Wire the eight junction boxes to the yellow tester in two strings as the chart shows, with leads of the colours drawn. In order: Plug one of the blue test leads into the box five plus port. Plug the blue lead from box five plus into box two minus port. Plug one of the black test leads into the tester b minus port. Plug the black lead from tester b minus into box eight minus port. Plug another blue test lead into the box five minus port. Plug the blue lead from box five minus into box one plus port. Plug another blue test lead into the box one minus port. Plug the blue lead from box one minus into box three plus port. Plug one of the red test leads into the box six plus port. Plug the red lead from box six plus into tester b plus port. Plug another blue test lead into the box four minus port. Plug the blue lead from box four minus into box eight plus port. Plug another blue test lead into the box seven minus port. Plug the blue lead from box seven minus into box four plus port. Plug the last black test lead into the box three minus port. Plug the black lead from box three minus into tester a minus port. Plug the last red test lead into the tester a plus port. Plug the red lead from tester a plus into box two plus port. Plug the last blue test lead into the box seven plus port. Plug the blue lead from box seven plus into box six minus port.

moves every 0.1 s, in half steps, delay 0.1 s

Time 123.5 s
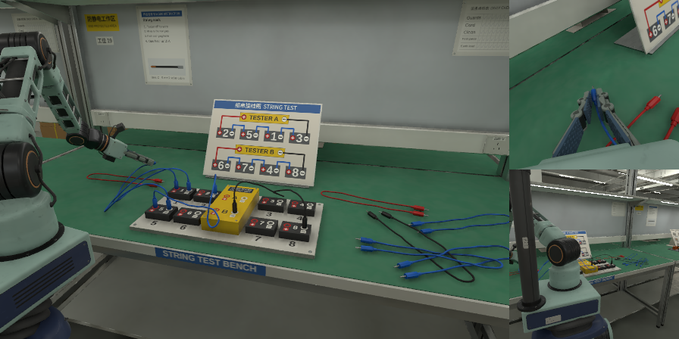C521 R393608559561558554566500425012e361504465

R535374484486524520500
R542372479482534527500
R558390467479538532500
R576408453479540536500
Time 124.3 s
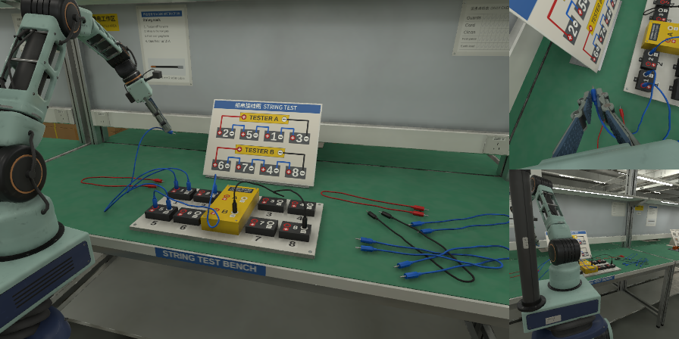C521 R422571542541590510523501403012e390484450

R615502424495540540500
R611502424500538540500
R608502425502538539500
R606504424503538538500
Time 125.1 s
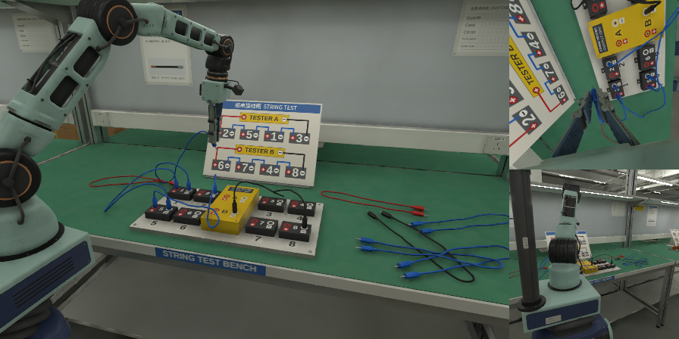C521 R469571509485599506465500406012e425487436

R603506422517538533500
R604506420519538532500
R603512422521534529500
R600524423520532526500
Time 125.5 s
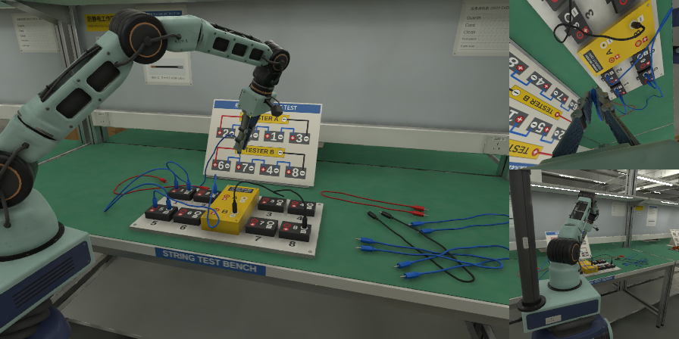C521 R492573492465590526440500420012e443495425

R585554436515524519500
R565584452511516510500
R539598473505508503500
R518590487
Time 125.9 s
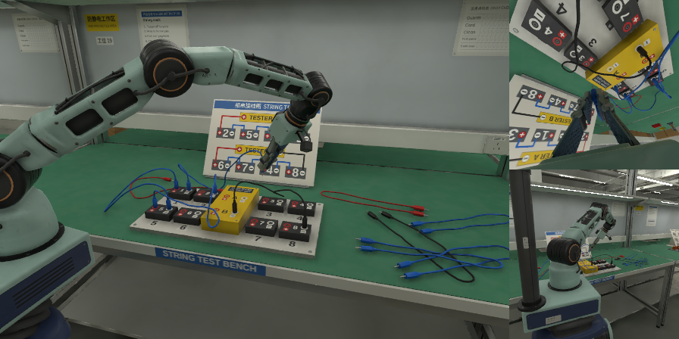C521 R509586479459581542428500430012e458509415

R506568496
R500544500
R500524500500500500500
R500508500
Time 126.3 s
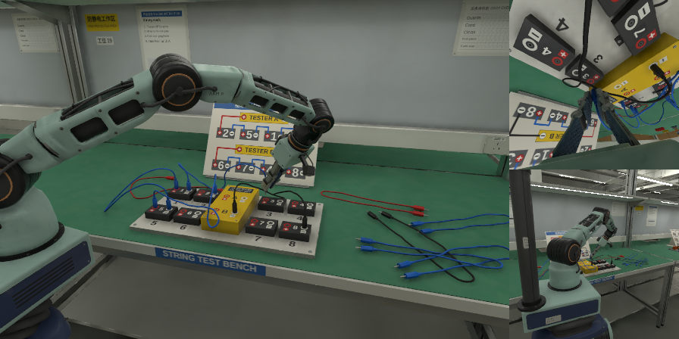C521 R510599478460582542428500431012e462516414

R500502500
hold
hold
hold
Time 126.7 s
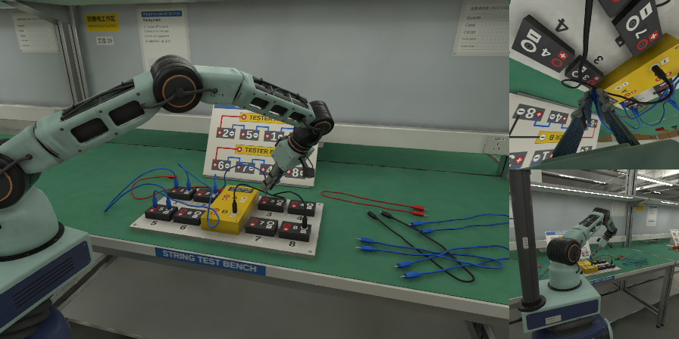C521 R510600478460581542428500431012e462516414

hold
hold
hold
hold
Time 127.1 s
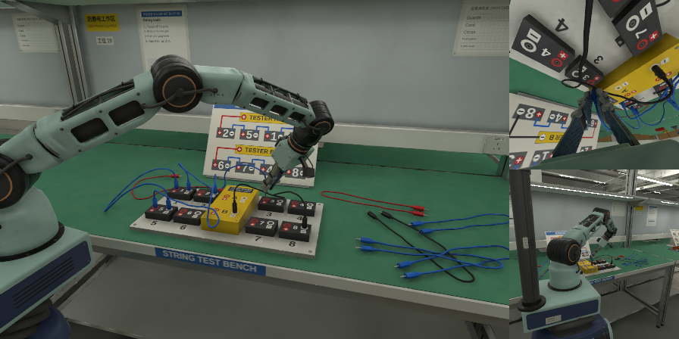C521 R510600478460581542428500431012e462516414

hold
hold
hold
hold
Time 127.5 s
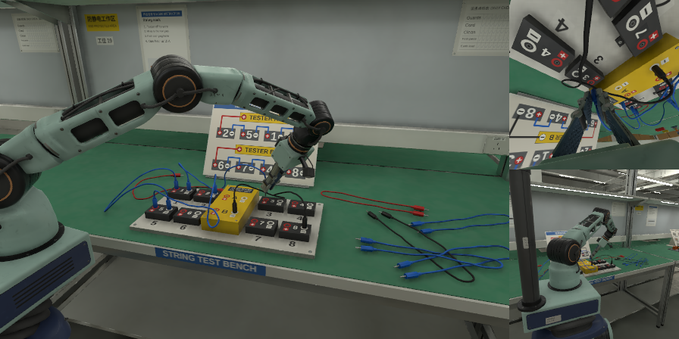C521 R510600478460581542428500431012e462516414

hold
hold
hold
hold
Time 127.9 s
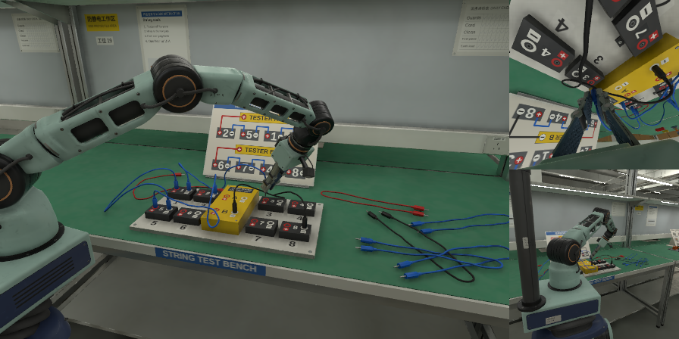C521 R510600478460581542428500431012e462516414

hold
hold
hold
hold
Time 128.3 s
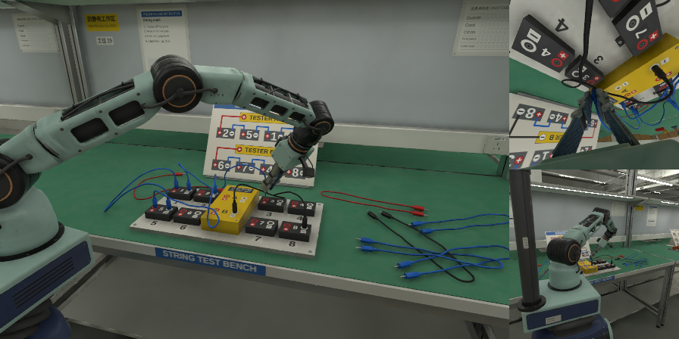C521 R510600478460581542428500431012e462516414

hold
hold
hold
hold
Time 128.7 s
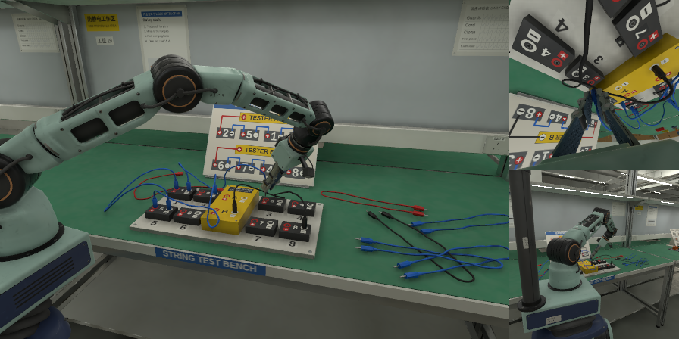C521 R510600478460581542428500431012e462516414

hold
hold
hold
hold
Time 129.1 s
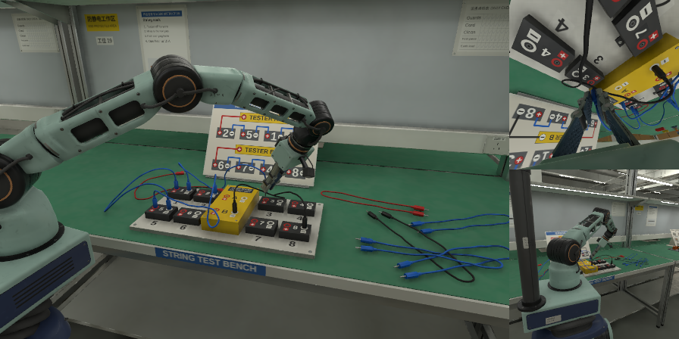C521 R510600478460581542428500431012e462516414

hold
hold
hold
hold
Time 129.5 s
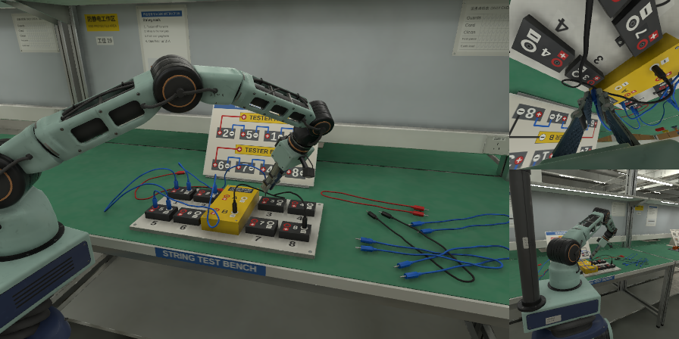C521 R510600478460581542428500431012e462516414

hold
hold
hold
hold
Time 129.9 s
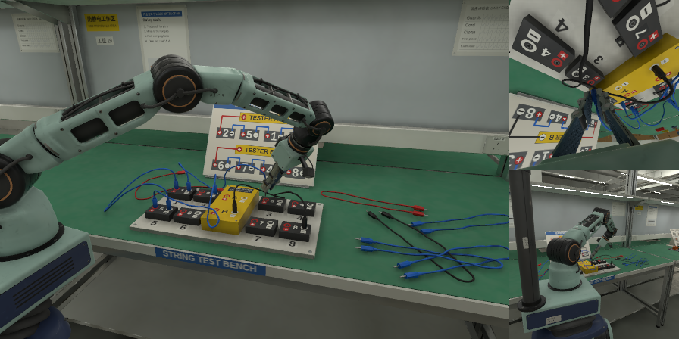C521 R510600478460581542428500431012e462516414

hold
hold
hold
hold
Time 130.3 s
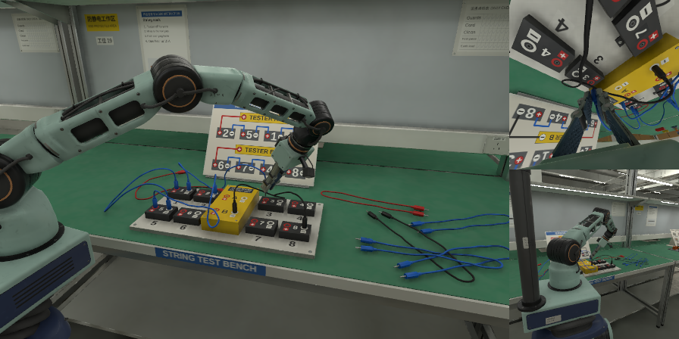C521 R510600478460581542428500431012e462516414

hold
hold
hold
hold
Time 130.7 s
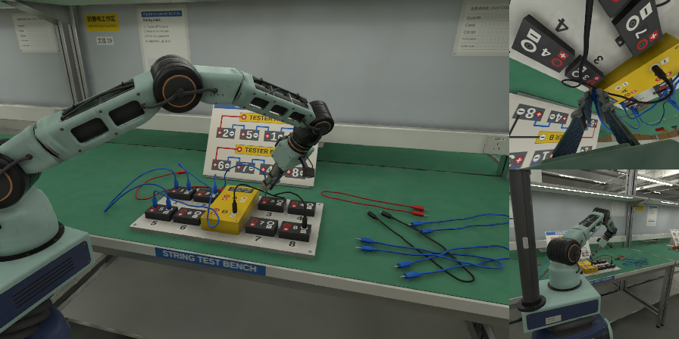C521 R510600478460581542428500431012e462516414

hold
hold
R499490497
R498480490
R493486478
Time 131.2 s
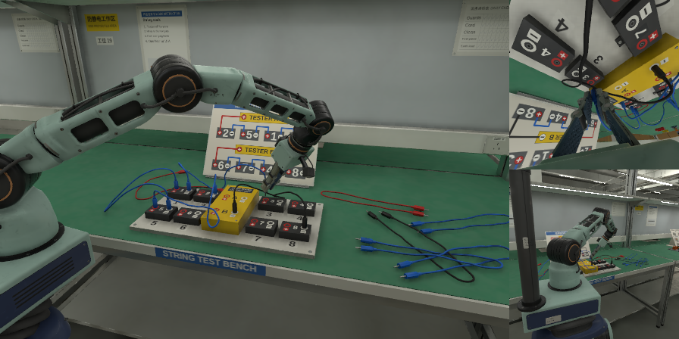C521 R510598478460581542428500431012e461515413

R491502473
R497520485
R501530503
R506522523
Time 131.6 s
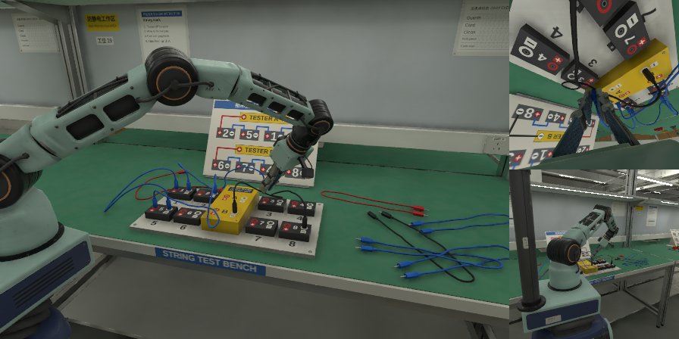C521 R509599474460581542428500431012e461513411

R510508534
R511500539
R510500541
R511498539
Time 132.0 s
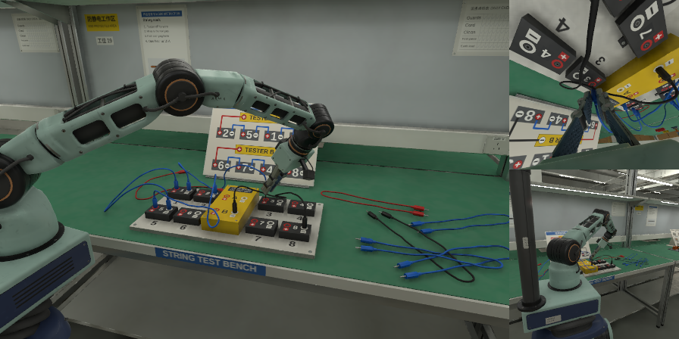C521 R511602480460581542428500430012e463519416

R510496534
R503492508
R495490479
R492490467
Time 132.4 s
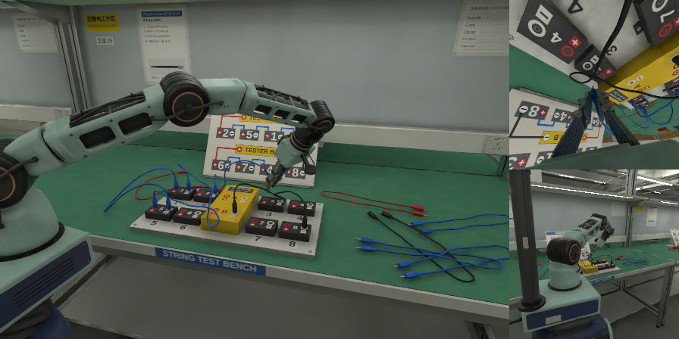C521 R512601486460582541428500430012e463524420

R492496471
R493500478
R496500487
R499500493
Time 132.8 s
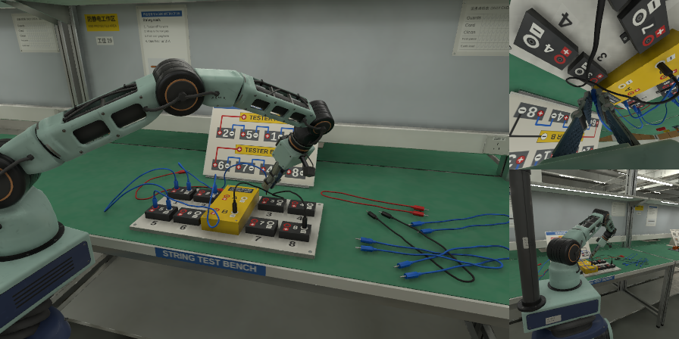C521 R511600480460581542428500431012e462518415

R499500497
hold
hold
hold
R501506498499500502500
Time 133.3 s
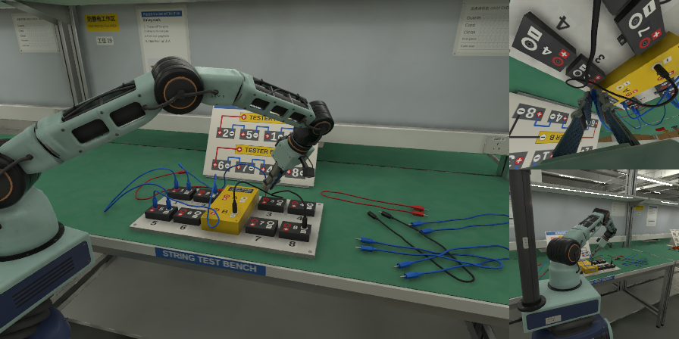C521 R511600479460581542428500431012e462517414

R501512498
R500514500
R500510500
R500510500
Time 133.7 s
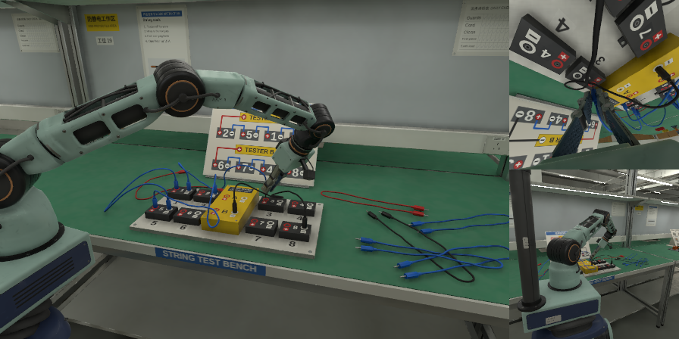C521 R511602479459581542428499431012e463519415

R500512500
hold
hold
hold
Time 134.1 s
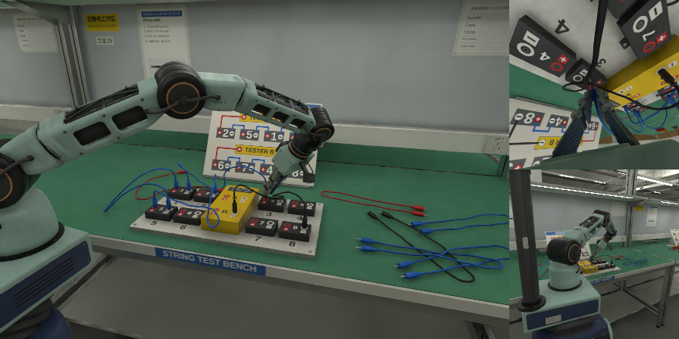C521 R511604479459581542428500431012e463520415

R500514500
R500524500
R500530500
R500530500
R500530500
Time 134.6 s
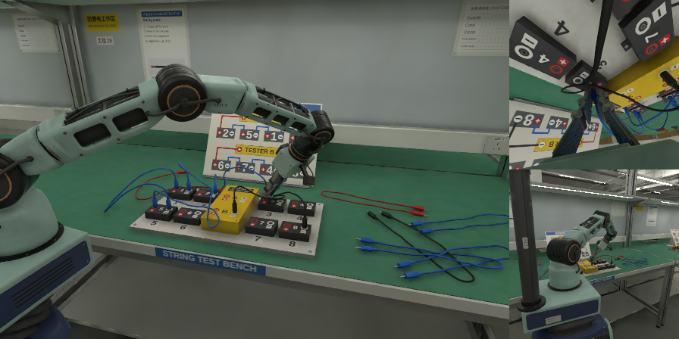C521 R511606479459581542428500431012e464521415

hold
hold
R500510500
R500498500
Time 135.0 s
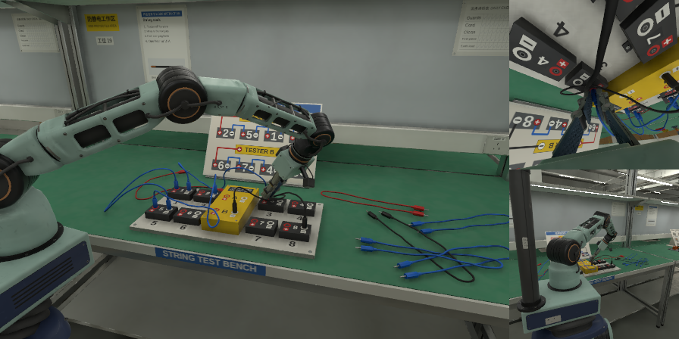C521 R511607479459581543428500431012e464522415

R500496500
hold
hold
R501496498500500500511
hold
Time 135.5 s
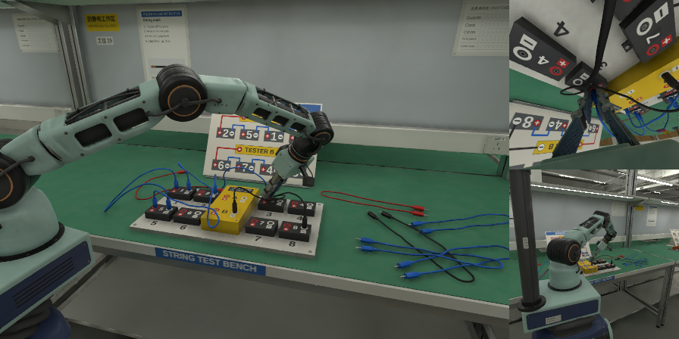C521 R511607479459581542428499431012e464521415

hold
hold
R505486496
R511460488
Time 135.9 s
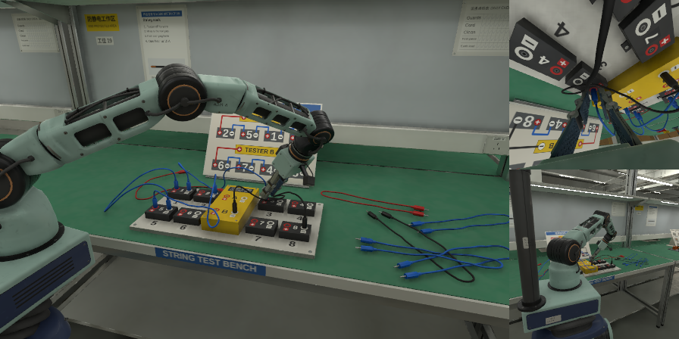C521 R511606479459581542428499431023e464521415

R514424480
R513394480498498499500
R493386496494494495500
R463396524489488490500
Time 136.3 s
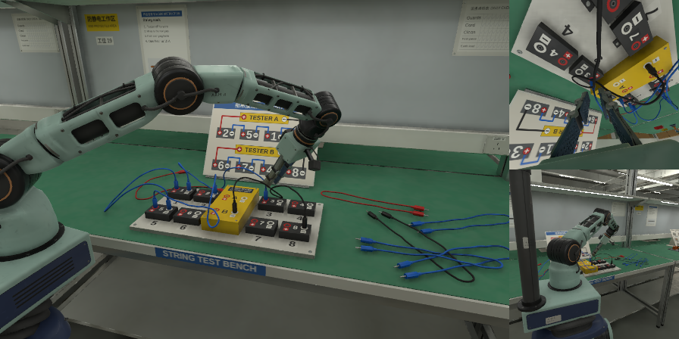C521 R514587475460582541428500430023e460513414

R434422549487484486500
R413454565486482484500
R402480573484482483500
R396492577485482481500
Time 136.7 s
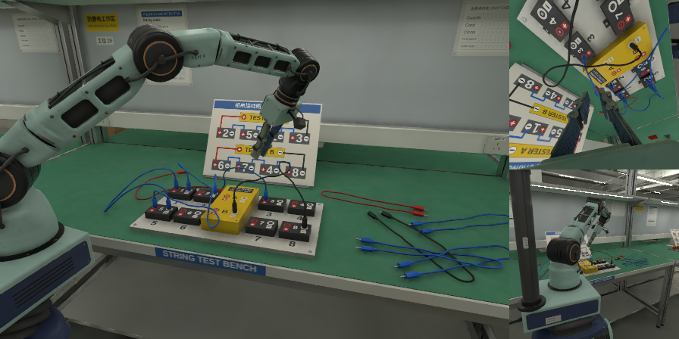C521 R501574484465589530436500423023e451500419

R394496576485482481500
R396496572488482480500
R397498573488482480500
R397498573489482481500
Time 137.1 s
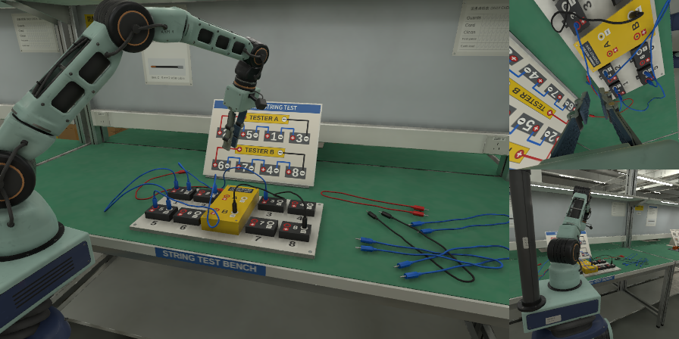C521 R478572501475596515447500415023e434489428

R397508573490482479500
R399524570490482479500
R414552562492482480500
R432586549494484481500
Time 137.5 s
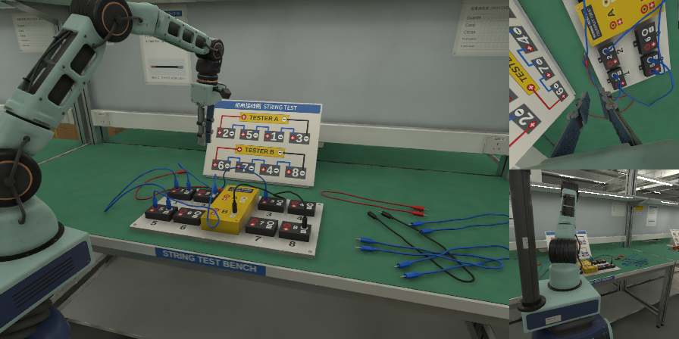C521 R455575516489599505459500409023e421486438

R454600533496488487500
R471594521497494492500
R486574511
R491554504
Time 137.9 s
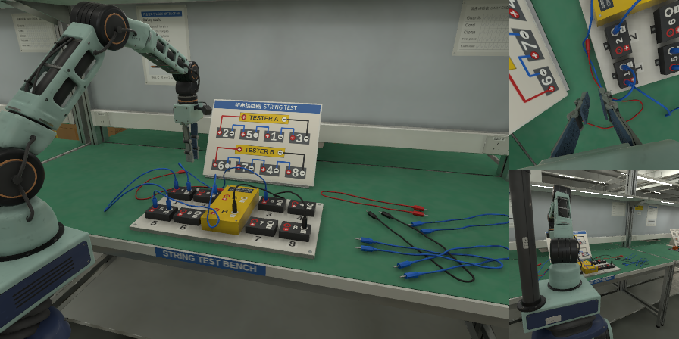C521 R444594524500600500467500406023e416491448

R499532502e497508510
R500514500
R498504499
hold
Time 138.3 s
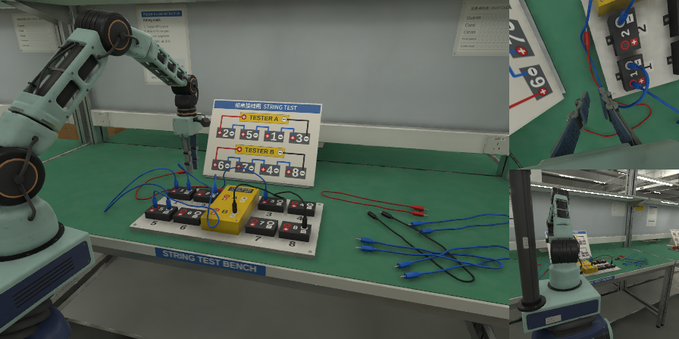C521 R443602525500600500467500406023e416493451

hold
hold
R512508504500500500497
R524516506
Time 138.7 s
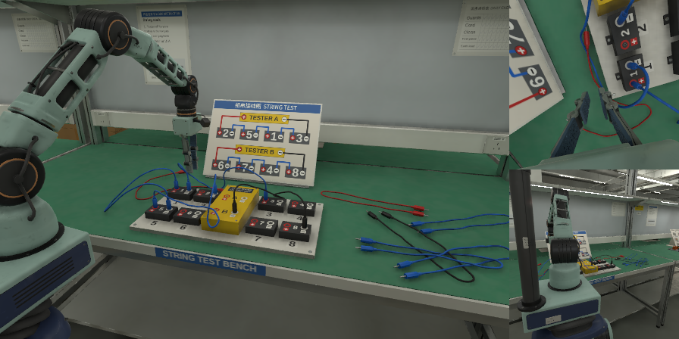C521 R443602525500600500467500406023e416493450

R529528504
R524534501
R513540491
R506538483
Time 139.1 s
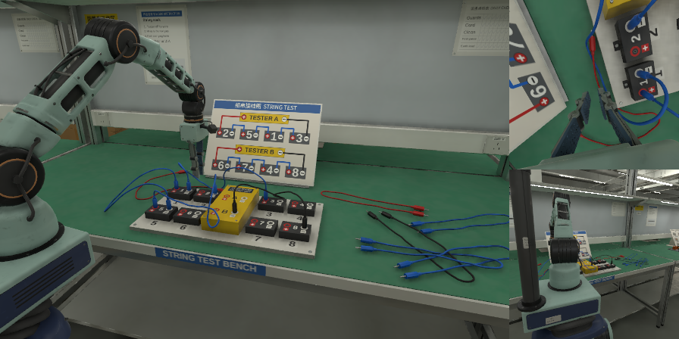C521 R449609526500600500467500406020e419497453

R501534485
R498528490
R498520495
R500512500
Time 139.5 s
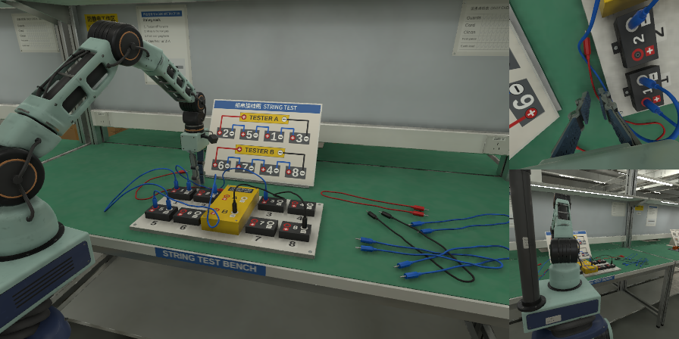C521 R449616523500600500467500406020e421499453

R500508500
hold
hold
R500500500500498500480
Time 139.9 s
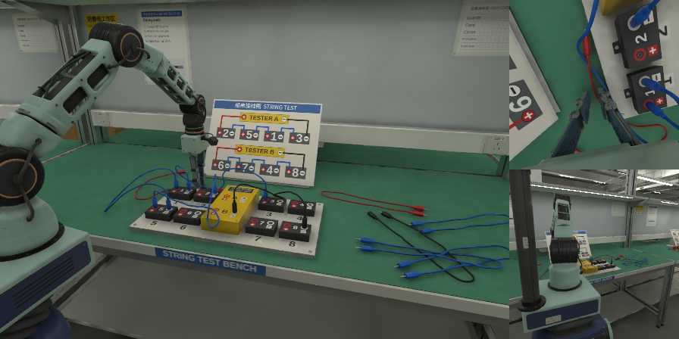C521 R449617523500600500467500406020e421499454

hold
hold
hold
hold
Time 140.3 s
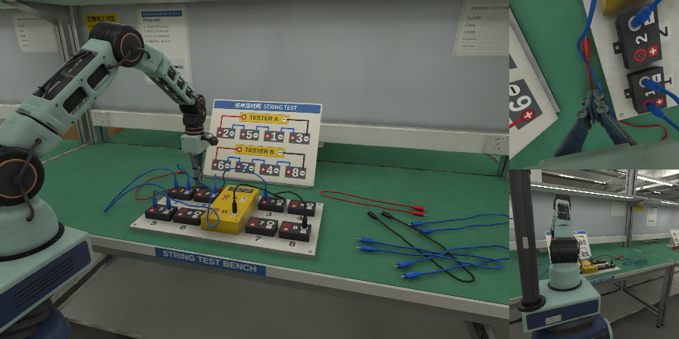C521 R449617523500600500468500405000e421499454

hold
hold
hold
R498496499
R499494497500500500517
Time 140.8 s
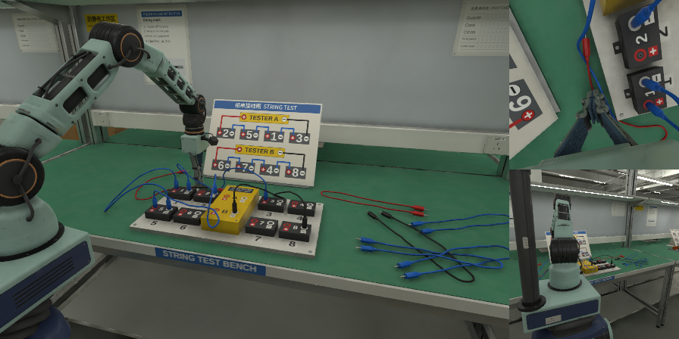C521 R449617523500600500468500405000e421499454

R499494497
hold
hold
hold
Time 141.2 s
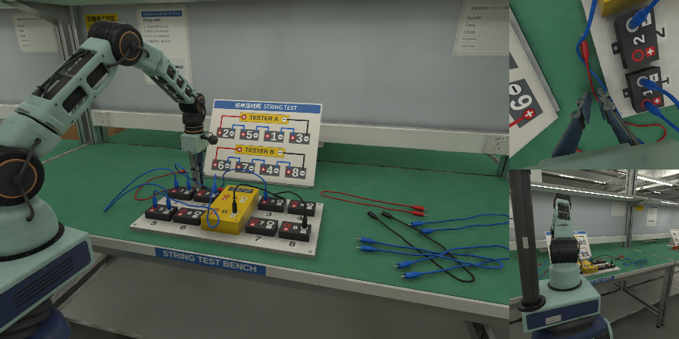C521 R449616522500600500468500405017e421499453

hold
R500502500
R500506500
R500510500
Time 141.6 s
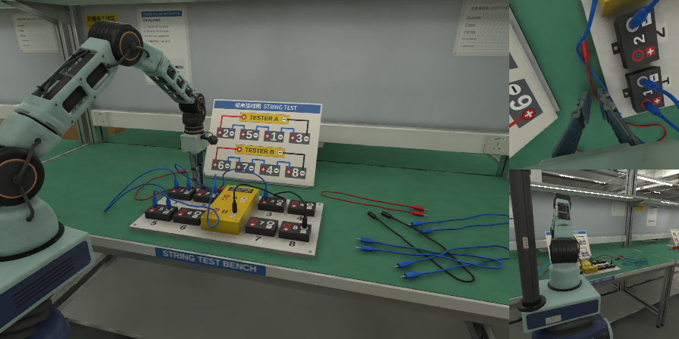C521 R449617522500600500468500405017e421499453

R500510500
R500508500
R500506500
R500504500500500500483
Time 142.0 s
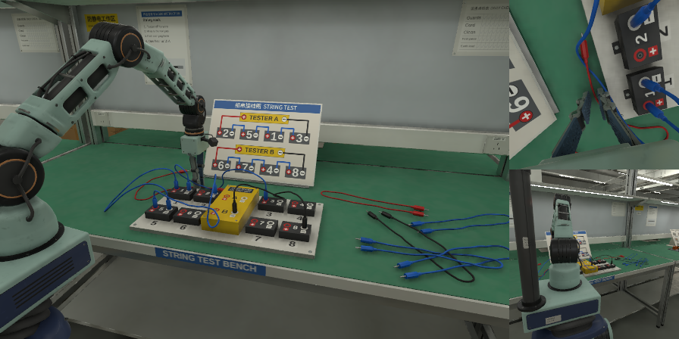C521 R449618522500600500468500405017e421500454

hold
hold
hold
hold
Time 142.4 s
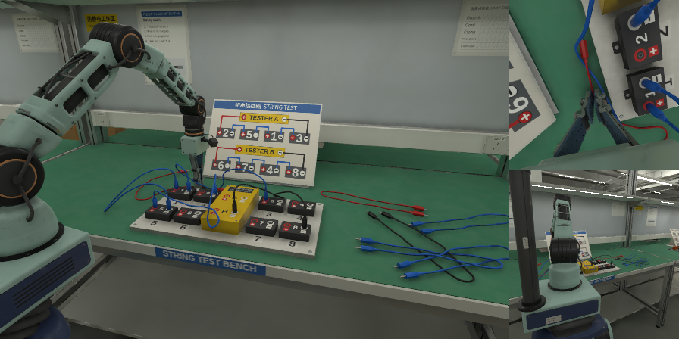C521 R449618522500600500468500405004e421500454

hold
R492496512
R484488523
R469484534
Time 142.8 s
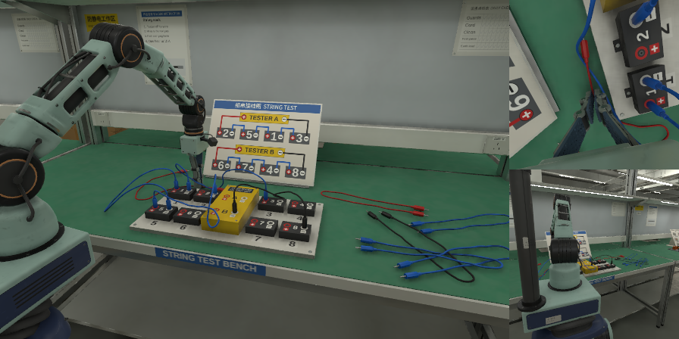C521 R448618524500600500468500405004e421500454

R458484539
R446490540
R442498535
R441502533
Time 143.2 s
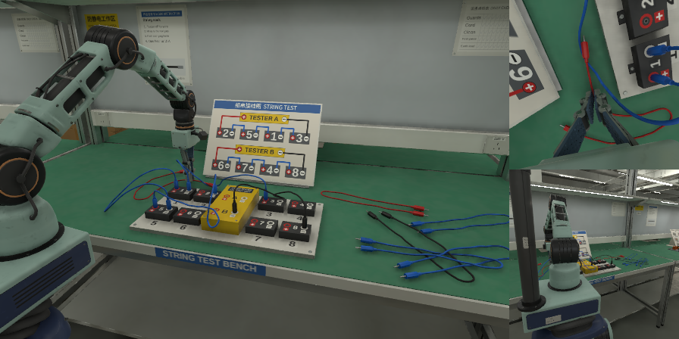C521 R438615532500600500468500405004e416501458

R442504531
R446504526
R455504522502500501500
R468502515
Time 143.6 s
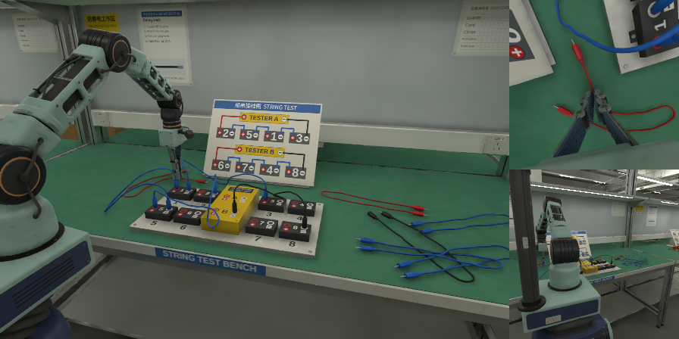C521 R426616538500600500468500405004e411503462

R478502511
R490502506
hold
hold
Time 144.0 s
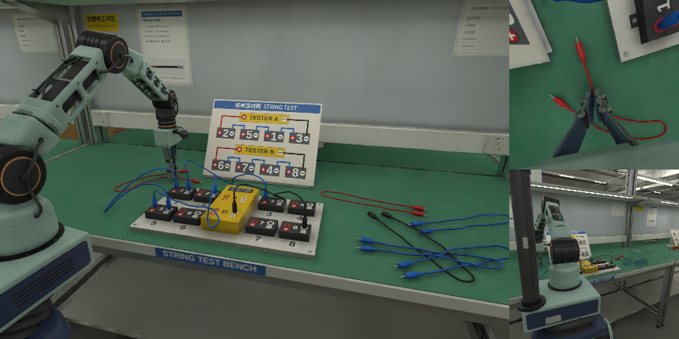C521 R422616540500600500468500405004e408504463

hold
R500500500500500500514
hold
hold
hold
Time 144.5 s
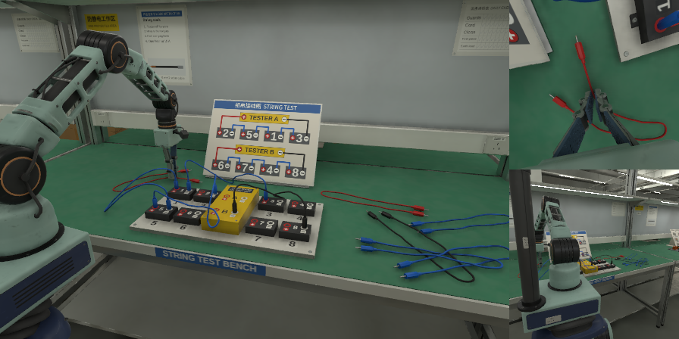C521 R422616540500600500468500405011e408504463

hold
hold
R500476500499500497510
R500454500496498491500
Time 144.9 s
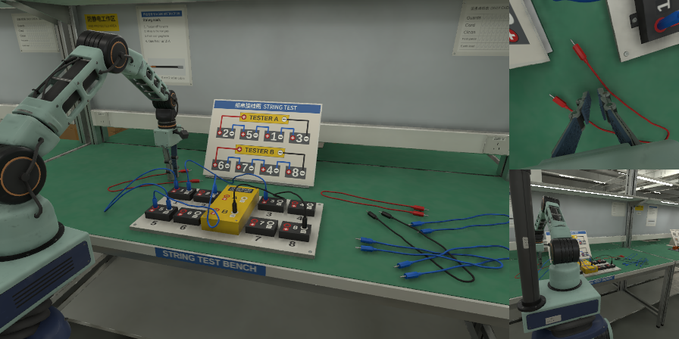C521 R422616540500600500468500405018e408504463

R497450501491494473500
R495464502486490457500
R493472501484488447500
R496474498484488443500
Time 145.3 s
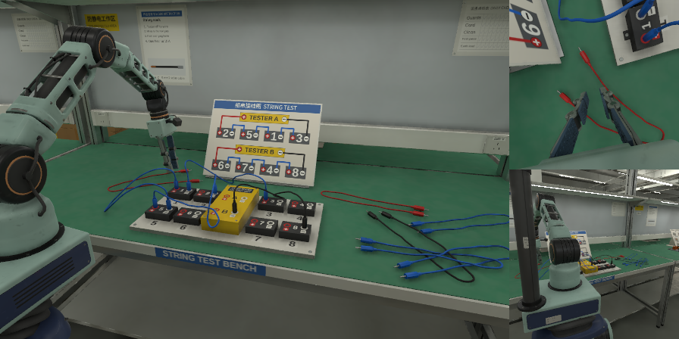C521 R421607540518598495472500404028e398501464

R497474496485488441500
R499478497489488443500
R505482496489486443500
R510488489490486445500
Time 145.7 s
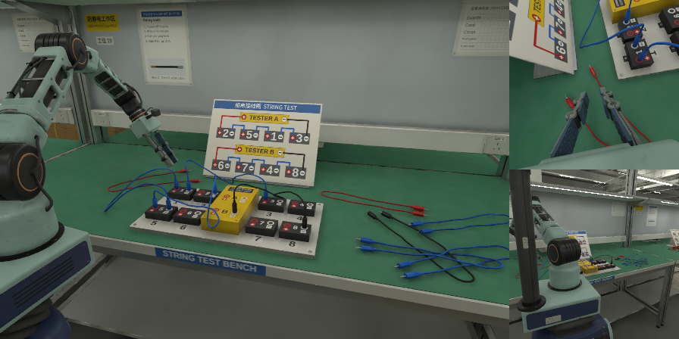C521 R421602539557581489481500402028e379504468

R520504488493490456500
R530518486496494473500
R530528490497498487500
R521526495500498496500
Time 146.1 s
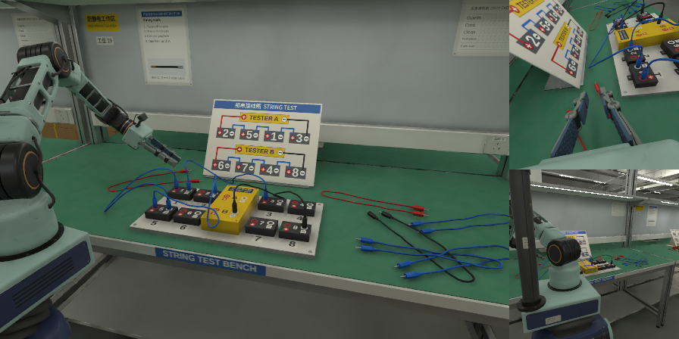C521 R425602537580559491489500401028e367511471

R511518497
R504506500
hold
R500500500
